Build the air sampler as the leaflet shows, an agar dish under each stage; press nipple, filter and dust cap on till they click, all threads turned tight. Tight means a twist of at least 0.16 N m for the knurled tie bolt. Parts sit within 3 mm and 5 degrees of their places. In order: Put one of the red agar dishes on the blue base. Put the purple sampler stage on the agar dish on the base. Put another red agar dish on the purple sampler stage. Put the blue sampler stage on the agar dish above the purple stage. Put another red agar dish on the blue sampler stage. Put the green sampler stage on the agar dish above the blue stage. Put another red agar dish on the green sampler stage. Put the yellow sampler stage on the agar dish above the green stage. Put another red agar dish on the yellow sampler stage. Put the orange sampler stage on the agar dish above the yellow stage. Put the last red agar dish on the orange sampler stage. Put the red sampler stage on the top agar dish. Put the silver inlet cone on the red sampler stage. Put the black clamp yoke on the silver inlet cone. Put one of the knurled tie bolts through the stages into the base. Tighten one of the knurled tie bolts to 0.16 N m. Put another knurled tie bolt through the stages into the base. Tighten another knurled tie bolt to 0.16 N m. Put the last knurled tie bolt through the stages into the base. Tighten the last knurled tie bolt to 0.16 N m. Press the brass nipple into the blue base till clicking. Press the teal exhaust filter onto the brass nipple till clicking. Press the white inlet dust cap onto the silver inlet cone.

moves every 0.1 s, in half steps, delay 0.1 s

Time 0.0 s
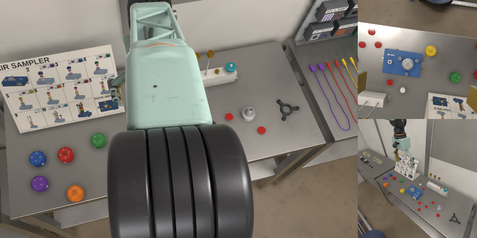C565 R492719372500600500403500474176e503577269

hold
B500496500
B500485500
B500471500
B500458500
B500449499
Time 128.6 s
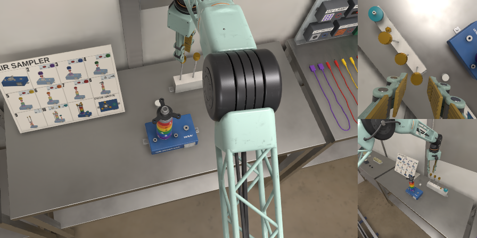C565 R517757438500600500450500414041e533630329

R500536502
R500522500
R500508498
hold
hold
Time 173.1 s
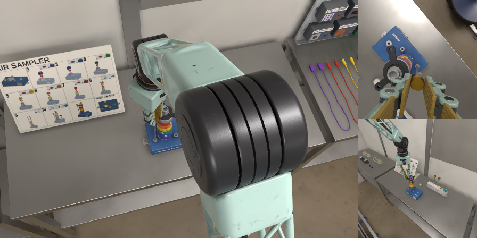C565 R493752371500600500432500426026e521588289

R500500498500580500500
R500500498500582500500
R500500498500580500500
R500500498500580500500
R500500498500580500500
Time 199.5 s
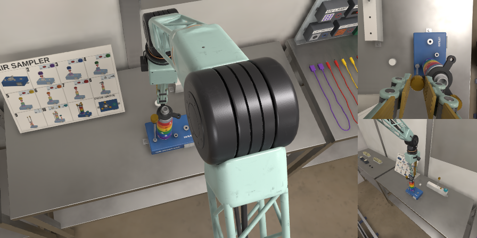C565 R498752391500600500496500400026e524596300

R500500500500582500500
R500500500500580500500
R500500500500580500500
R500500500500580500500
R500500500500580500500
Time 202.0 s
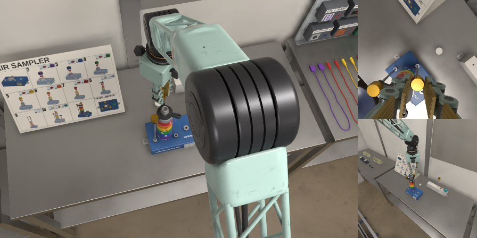C565 R499752390500600500565500576026e524596300

R498498500500560502500
R498498500502538502500
hold
R498498502500502500500
hold
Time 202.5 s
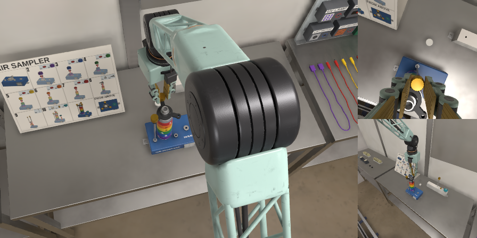C565 R499752390500600500588500548026e524596300

hold
R500500500500500500500
hold
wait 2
R500500500500500500510
R500500500500500500509
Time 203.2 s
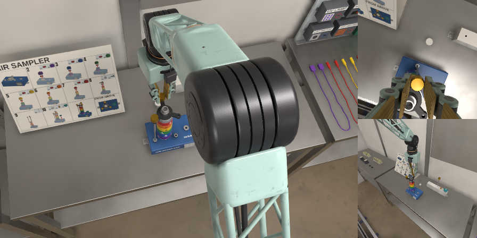C565 R499752390500600500588500547026e524596300

hold
hold
hold
R500500500500484500500
R498498500500460500500
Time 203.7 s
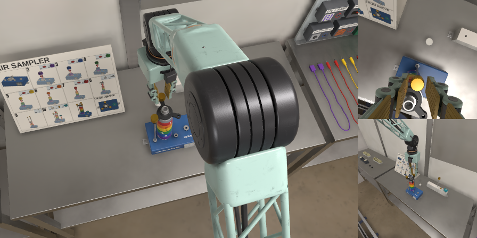C565 R499752390500600500586500551035e524596300

R498498500500440500500
R500500500500428500500
R500500500500422500500
R500500500500420500500
R500500500500418500500
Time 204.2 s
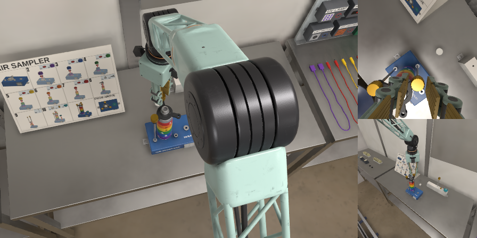C565 R498752390500600500537500593035e524596300

R500500502500418500500
R500500502500420500500
R500500500500420500500
R500500500500420500500
R500500500500420500500
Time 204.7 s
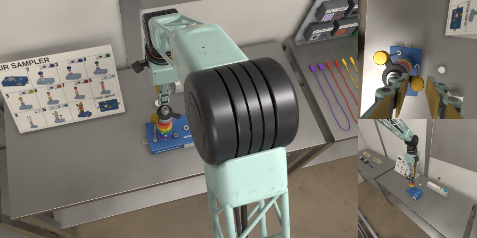C565 R498752391500600500462500593035e524596300

R500500500500420500500
R500500500500418500500
R500500500500420500500
R500500500500420500500
R500500500500420500500
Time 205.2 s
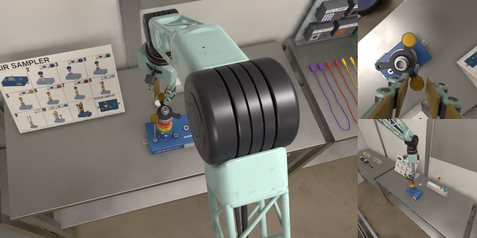C565 R498752391500600500409500541035e524596300

R500500500500420500500
R500500500500420500500
R500500500500420500500
R500500500500420500500
R500500500500418500500
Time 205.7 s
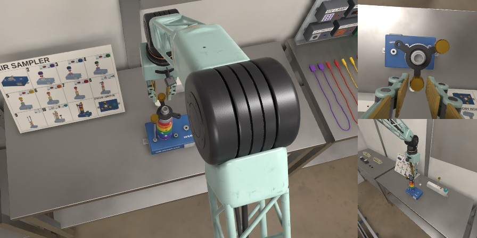C565 R498752391500600500405500468035e524596300

R500500500500420498500
R500500500500420498500
R500500500500420500500
R502500500500420500500
R502500500500420500500
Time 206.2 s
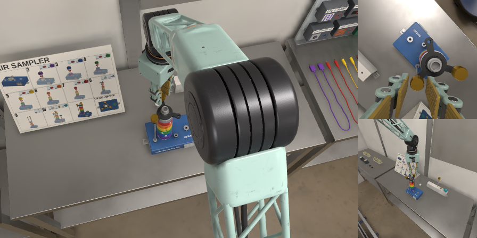C565 R499752391500600500454500411035e524596300

R498500500500420500500
R500500500500420500500
R500500500500420500500
R500502500500418500500
R500502500500418500500
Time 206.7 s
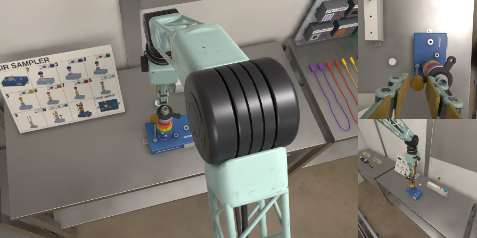C565 R499752391500600500528500404035e524596300

R500500500500426500500
R500498500500438500477
R500500500500458500500
R500500500500482500500
hold
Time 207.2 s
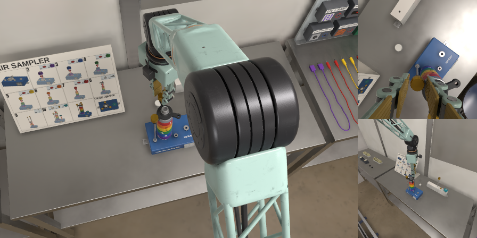C565 R499752391500600500569500428026e524596300

hold
hold
hold
R500500500500514500500
R500500500500538500500
R500500500500558500500
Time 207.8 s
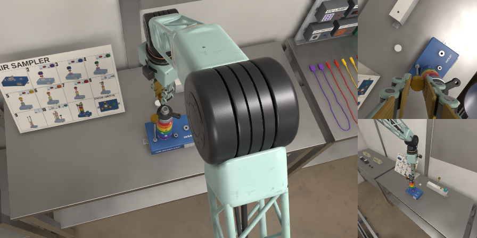C565 R499752391500600500559500419026e524596300

R500500500500572500500
R500500500500578500500
R500500500500580500500
R500500500500580500500
R500500500500582500500
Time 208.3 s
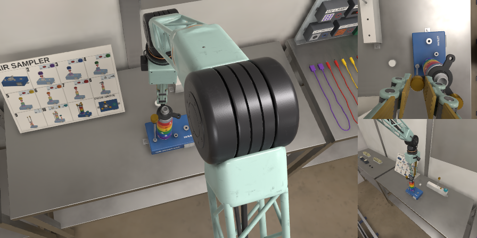C565 R499752391500600500491500400026e524596300

R500500500500582500500
R500500500500580500500
R500500500500580500500
R500500500500580500500
R500500500500582500500
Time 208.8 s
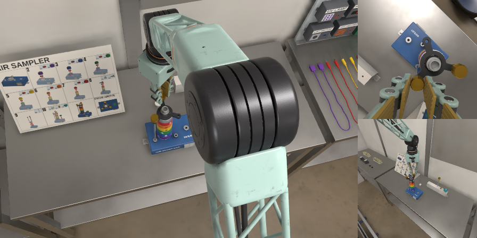C565 R499752391500600500425500434026e524597300

R500500500500580500500
R500498500500580500500
R500498500500580500500
R500498500500582500500
R500498500500582500500
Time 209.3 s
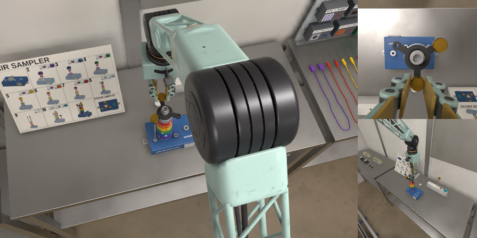C565 R499752391500600500400500504026e524597300

R500498500500580500500
R500498500500580500500
R500498500500582500500
R500498500500580500500
R500498500500580500500
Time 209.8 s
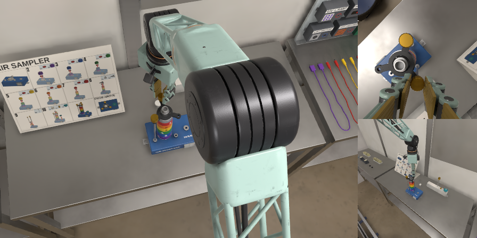C565 R499752391500600500430500572026e524596300

R500498500500580500500
R500498500500582500500
R500498500500580500500
R498498500500580500500
R498498500500580500500
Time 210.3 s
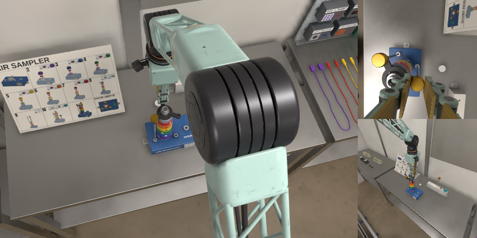C565 R499752391500600500499500600026e524596300

R500498500500580500500
R500498500500582500500
R500498500500582500500
R498498500500580500500
R500498500500574500500
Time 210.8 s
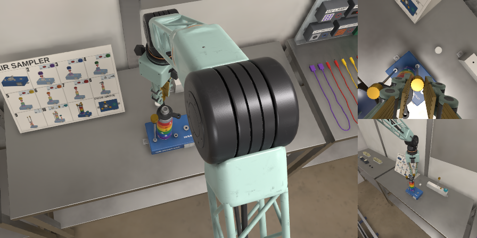C565 R499752391500600500568500574026e524597300

R500498500500564500500
R500498500500542500500
R500498500500518500500
hold
hold
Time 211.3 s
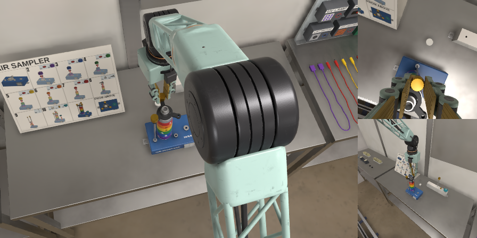C565 R499752391500600500588500548026e524597300

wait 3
R500496500
hold
hold
R500496500500500500510
R500496500500500500509
hold
hold
R500500500500494500500
R500502500500474500500
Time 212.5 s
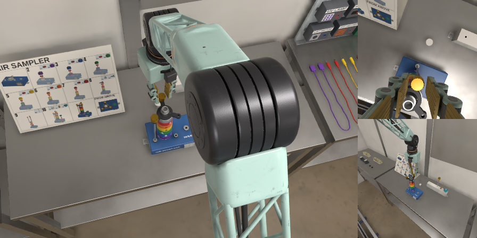C565 R499752391500600500587500549035e524596300

R500500500500452500500
R500500500500434500500
R500500500500424500500
R500500500500420500500
R500500500500420500500
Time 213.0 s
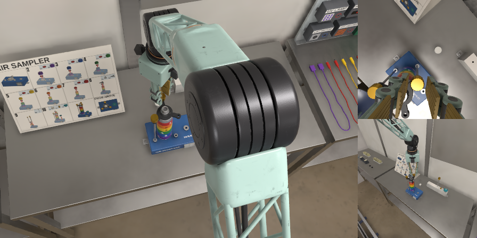C565 R499752391500600500544500590035e524596300

R500500500500420500500
R500500500500418500500
R500500500500420500500
R500500500500420500500
R500500500500420500500
